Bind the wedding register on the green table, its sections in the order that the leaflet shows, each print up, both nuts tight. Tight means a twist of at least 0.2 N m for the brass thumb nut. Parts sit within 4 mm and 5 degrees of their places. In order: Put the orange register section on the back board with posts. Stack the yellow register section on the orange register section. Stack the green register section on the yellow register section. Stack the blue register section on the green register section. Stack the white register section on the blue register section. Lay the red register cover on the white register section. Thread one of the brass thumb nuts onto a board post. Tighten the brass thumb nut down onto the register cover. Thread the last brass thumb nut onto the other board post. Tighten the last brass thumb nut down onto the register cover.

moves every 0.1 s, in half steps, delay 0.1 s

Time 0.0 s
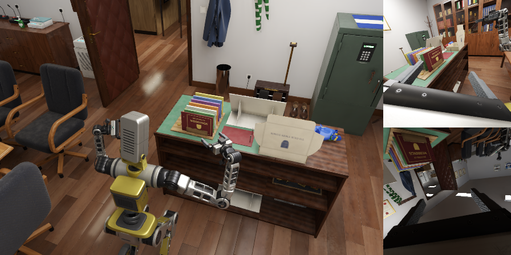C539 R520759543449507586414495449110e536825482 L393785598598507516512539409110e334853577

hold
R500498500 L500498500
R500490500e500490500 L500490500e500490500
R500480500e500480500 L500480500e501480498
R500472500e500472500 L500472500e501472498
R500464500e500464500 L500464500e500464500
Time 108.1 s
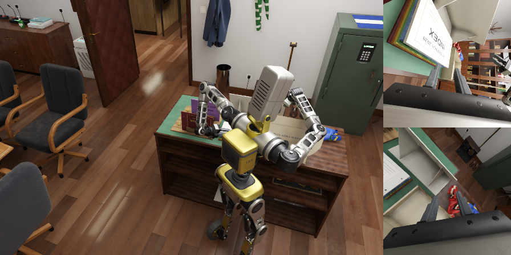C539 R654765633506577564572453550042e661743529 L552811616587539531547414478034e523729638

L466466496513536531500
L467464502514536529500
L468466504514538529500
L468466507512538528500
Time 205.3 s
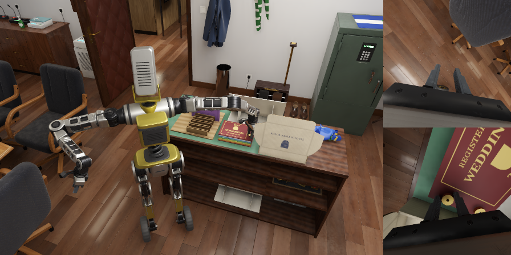C539 R597829622499600500449500586033e555731582 L328805488454589492466491594033e305741544

R501500498500394500500
R501498498501394498500e499514484
R500498500500394500500
R500500500500396500500
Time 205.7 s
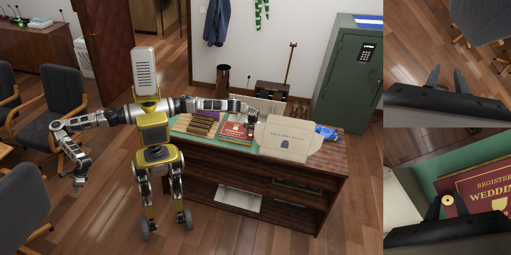C539 R597828622500600500401500512033e555734580 L328805488454589492466491594033e305741544

R502500501500396500500e498514489
R500500500500394500500
R500498500500394500500
R499498502500394500500
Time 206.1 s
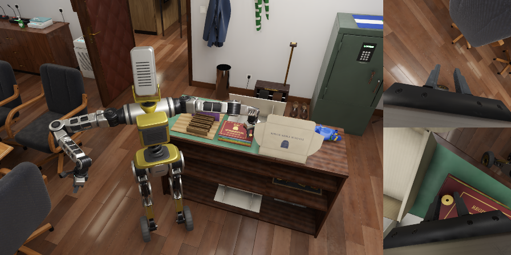C539 R597828622500600500423500436033e555736578 L328805488454589492466491594033e305741544

R499500502502394501500e498512492
R500500500500396500500
R501500498500396500500e498514492
R500500500500394500500
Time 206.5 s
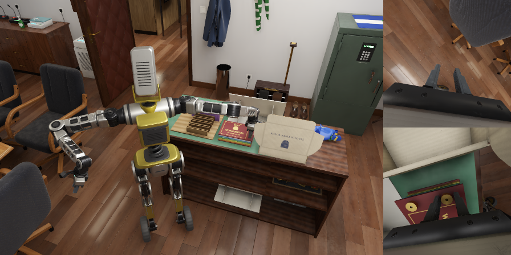C539 R597828622500600500493500400033e554738576 L328805488454589492466491594033e305741544

R500500500500394500500
R500500500500394500500e499508494
R500500500500412500467
R500500500500454500500
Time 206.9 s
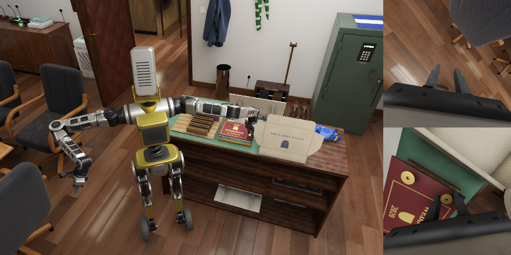C539 R597828623500600501555501417026e554740575 L328805488454589492466491594033e305741544

R501500498498486499500
hold
R501500498500518500500
R501500498500564500500e502498501
